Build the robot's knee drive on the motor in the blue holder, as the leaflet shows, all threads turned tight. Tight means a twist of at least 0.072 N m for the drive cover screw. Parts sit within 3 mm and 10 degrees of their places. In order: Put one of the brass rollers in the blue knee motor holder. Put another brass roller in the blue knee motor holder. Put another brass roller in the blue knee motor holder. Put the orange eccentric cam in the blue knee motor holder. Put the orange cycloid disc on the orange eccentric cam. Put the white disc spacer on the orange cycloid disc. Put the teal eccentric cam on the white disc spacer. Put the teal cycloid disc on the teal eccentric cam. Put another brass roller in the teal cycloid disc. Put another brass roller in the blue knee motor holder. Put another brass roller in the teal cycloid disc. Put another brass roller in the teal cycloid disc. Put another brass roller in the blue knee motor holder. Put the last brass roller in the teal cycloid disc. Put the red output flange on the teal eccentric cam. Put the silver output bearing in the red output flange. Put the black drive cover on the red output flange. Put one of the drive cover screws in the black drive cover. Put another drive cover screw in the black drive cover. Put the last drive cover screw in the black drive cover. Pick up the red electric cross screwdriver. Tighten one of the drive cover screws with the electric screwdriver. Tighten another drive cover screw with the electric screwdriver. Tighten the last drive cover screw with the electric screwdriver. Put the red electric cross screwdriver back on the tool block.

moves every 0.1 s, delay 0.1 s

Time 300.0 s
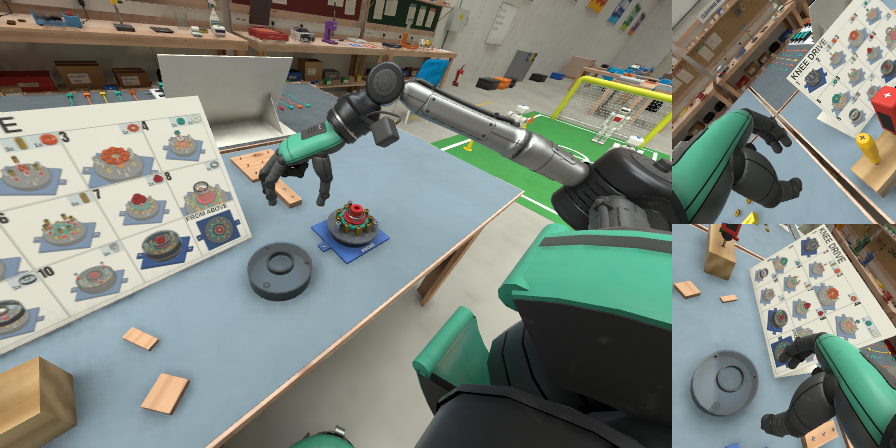C541 R488573335496600499403496475069t515505625i524589625m506589626r490540566l479539560e591533318 L381527231494598517536518408040t515481625i523425626m506426625r490459566l479461560e413529134 E458533

R488541478501481497500
R493531485501488498500
R497521493500494499500
R499510498
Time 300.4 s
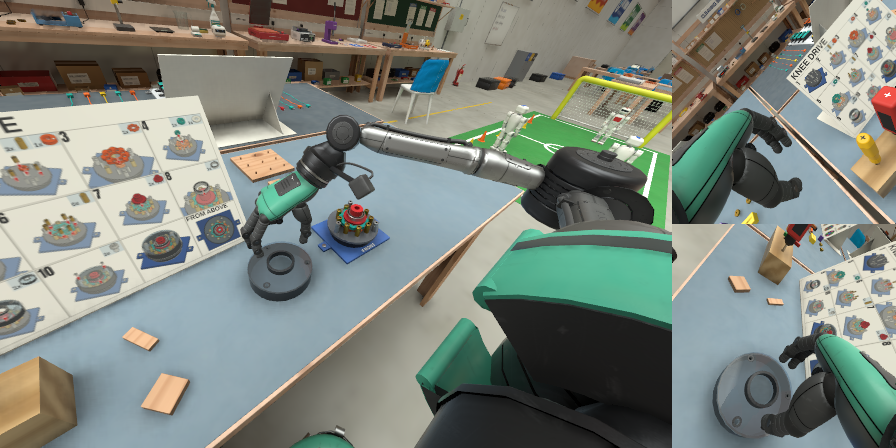C541 R485586329500600500410500457069t515505625i524589625m506589626r490540566l479539560e586535322 L381527231494598516536518408040t515481625i523425626m506426625r490459566l479461560e413529134 E458533

hold
hold
hold
hold
R501503499
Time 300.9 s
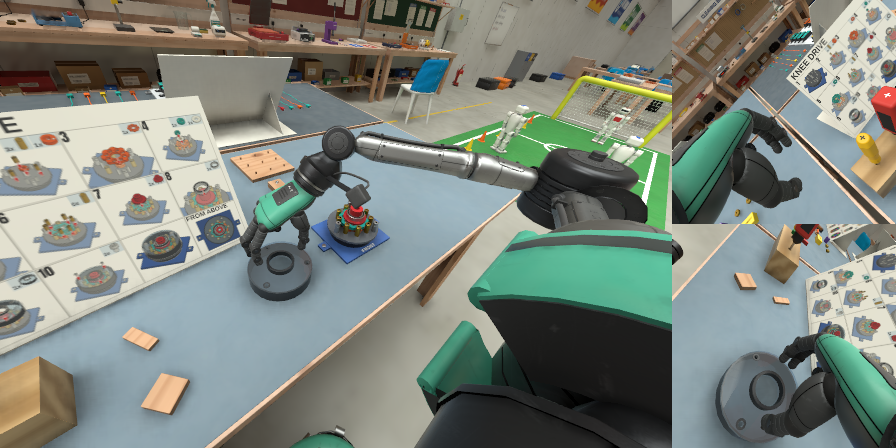C541 R485588329500600500410500456069t515505625i524589625m506589626r490540566l479539560e586535322 L381527231494598517536518408040t515481625i523425626m506426625r490459566l479461560e413529134 E458533

R501506498
R500509498
R500511499
R500510500
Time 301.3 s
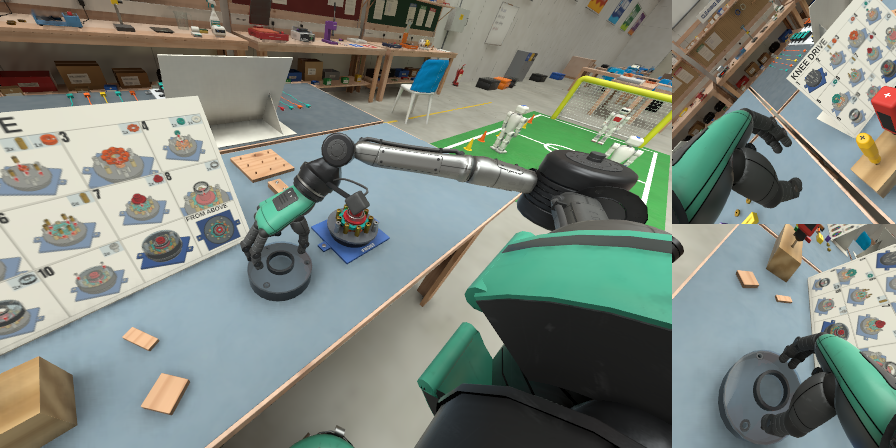C541 R485592328500600500410500456069t515505625i524589625m506589626r490540566l479539560e586536322 L381527231494598517536518408040t515481625i523425626m506426625r490459566l479461560e413529134 E458533

R500508500e499498501
R500505500
hold
hold
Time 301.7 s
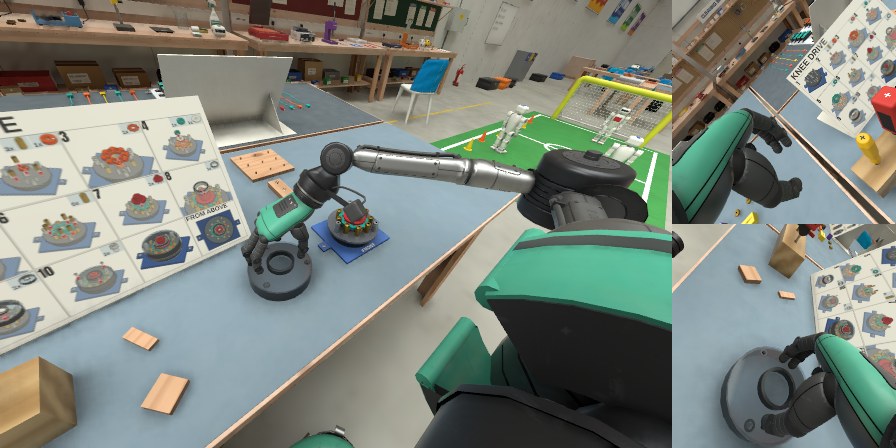C541 R485594328500600500410500456069t515505625i524589625m506589626r490540566l479539560e586535322 L381527231494598517536518408040t515481625i523425626m506426625r490459566l479461560e413529134 E458533

Rt500502500i500497500m500497500
Rt500505500i500495500m500495500
Ri500495500
Rt500504500i500495500m500495500
Rt500504500i500495500m500495500
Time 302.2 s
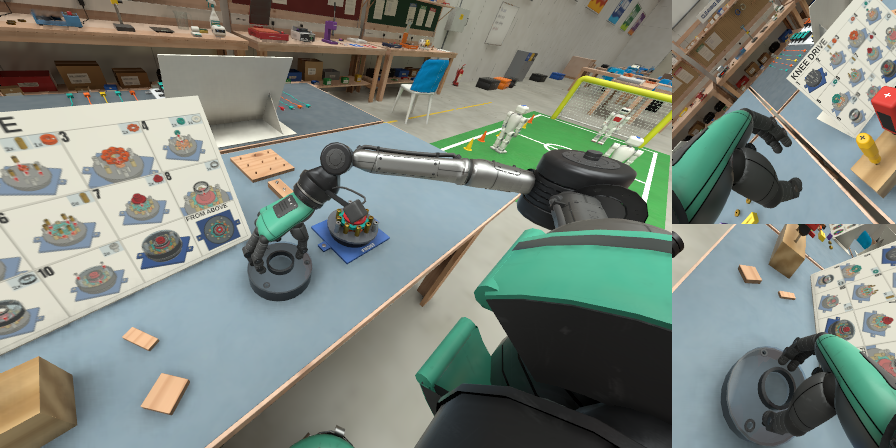C541 R485594328500600500410500456058t515510625i524583625m506583626r490540566l479539560e586535322 L381527231494598517536518408040t515481625i523425626m506426625r490459566l479461560e413529134 E458533

Rt500504500i500495500m500495500
Rt500504500i500495500m500495500
Rt500504500i500495500m500494500
Rt500504500i500495500m500494500
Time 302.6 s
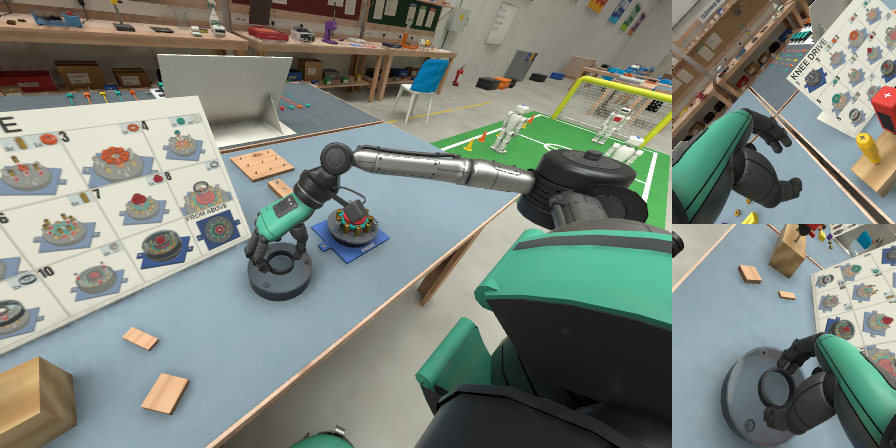C541 R485594328500600500410500456049t515513625i524577625m506577626r490540566l479539560e586535322 L381527231494598517536518408040t515481625i523425626m506426625r490459566l479461560e413529134 E458533

Ri499499500m500498499
Rt501513498i499496499m500496498r500500498l500501498
Rt502521496i499492498m500492497r500500497l501500497
Rt502522496i499490498m500490497l501500497
Rt501522496i499488498m500488497r500500497l501500497
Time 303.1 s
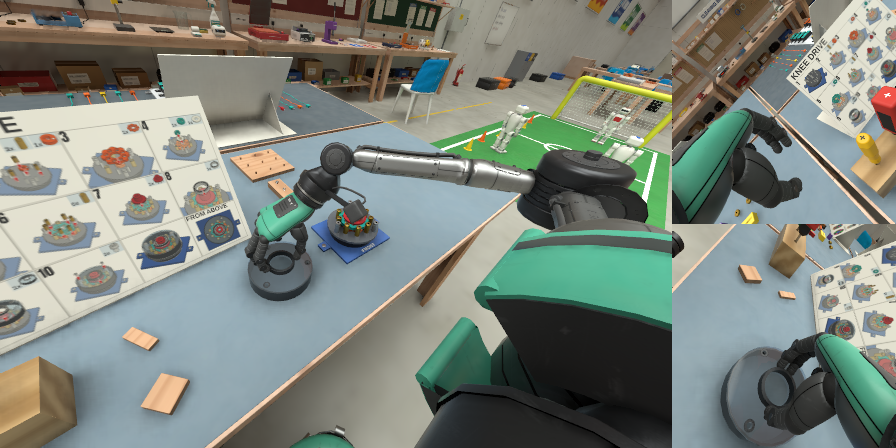C542 R485594328500600500410500456047t515515624i524577625m506577625r490540563l479539557e586535322 L381527231494598516536518408040t515481625i523425626m506426625r490459566l479461560e413529134 E458533

Rr500500497
Rm500488497l500500498
Rr500500497l500500498
hold
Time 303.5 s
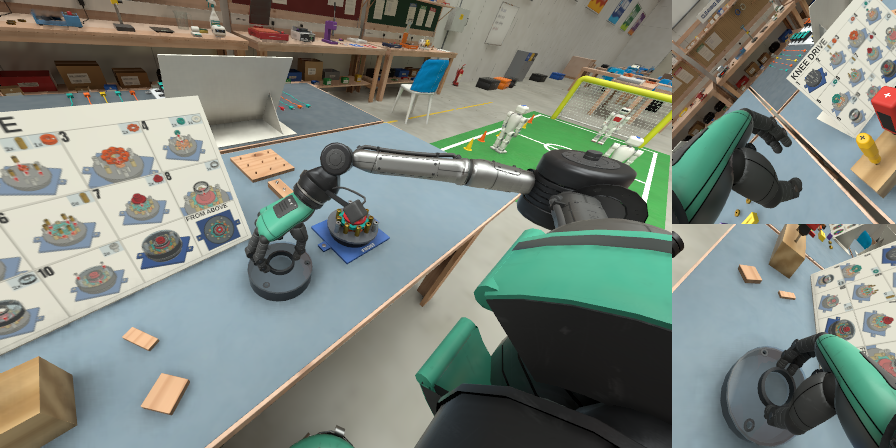C541 R485594328500600500410500456046t515515624i524577625m506577625r491540560l479539554e586535322 L381527231494598517536518408040t515481625i523425626m506426625r490459566l479461560e413529134 E458533

Rr500501497l500501498
hold
hold
Rr499501499l500501499
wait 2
R500493500r500501499l500501499
R501486501500501500500
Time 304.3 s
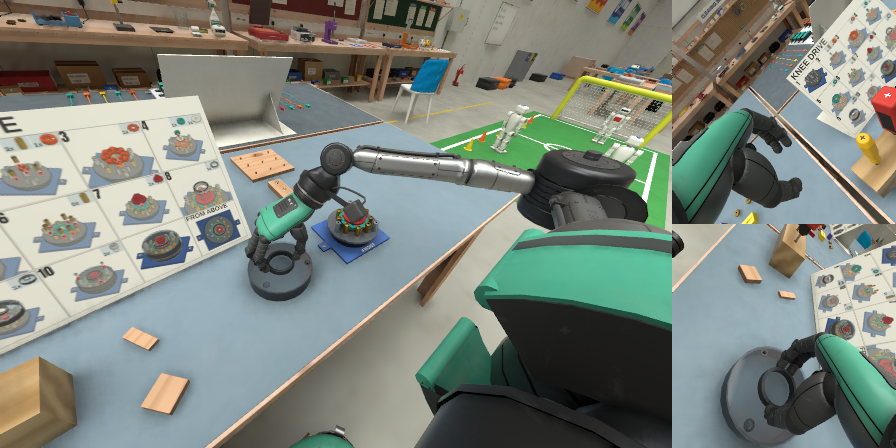C541 R485594328500600500410500456046t515515624i524577625m506577625r490541557l478541552e586535322 L381527231494598516536518408040t515481625i523425626m506426625r490459566l479461560e413529134 E458533

R510479509500505500500
R521473518500510500500
R529466526500513500500
R534464530500514500500
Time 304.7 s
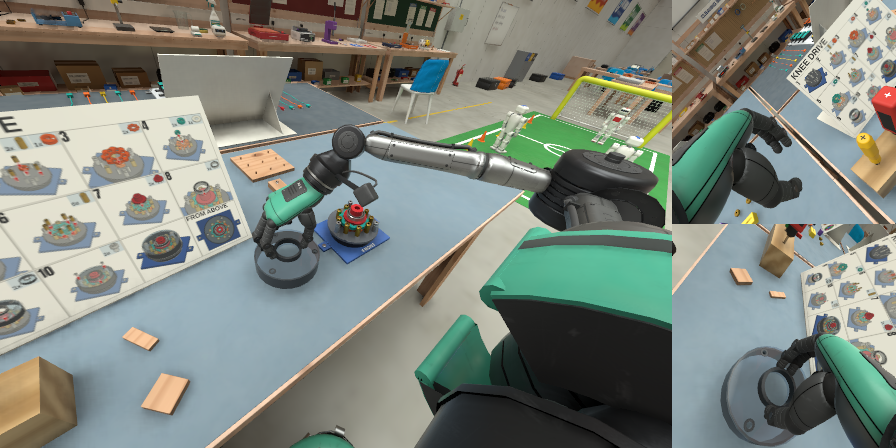C541 R491584334500600500406500466046t515515624i524577625m506577625r490542556l478542551e593533317 L381527231494598517536518408040t515481625i523425626m506426625r490459566l479461560e413529134 E458533

R537466532500513500500
R540470534500512499500
R542477537500510499500
R542486538500509500500
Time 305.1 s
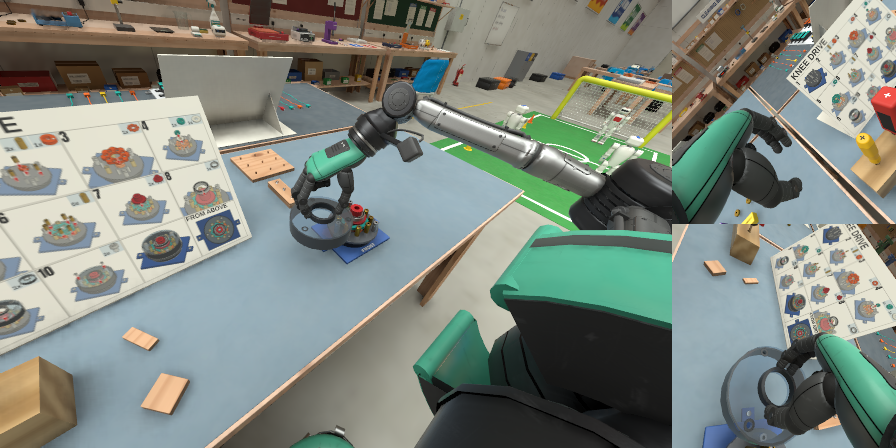C541 R507570348500600500401500484046t515515624i524577625m506577625r490542556l478542551e600532309 L381527231494598517536518408040t515481625i523425626m506426625r490459566l479461560e413529134 E458533

R538501534500513500500e510503489
R531513528500517499500
R519517518500514499500
R508516508500508500500
